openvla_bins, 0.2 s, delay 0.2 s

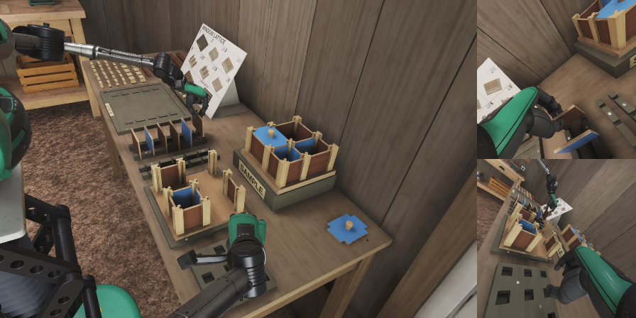R -4 188 725, -5 53 85, 3 -85 53, 19, tips 15 23 125, 15 71 125, 6 43 74, -10 41 66, -21 39 59. L -147 -159 1163, -4 78 62, -88 26 -39, 1, tips 15 -38 124, 23 -54 125, 6 -54 125, -10 -40 59, -21 -40 54. Base. Camera 703, 6 -79 -61

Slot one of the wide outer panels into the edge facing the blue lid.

128 128 128 128 128 128 51 128 128 128 128 128 128 128 128 128 128 128 128 128 128 128 135 136 94 139 138 116 1 128 128 128 128 128 128 128 128 128 128 128 128 128 128 128 128 128 128
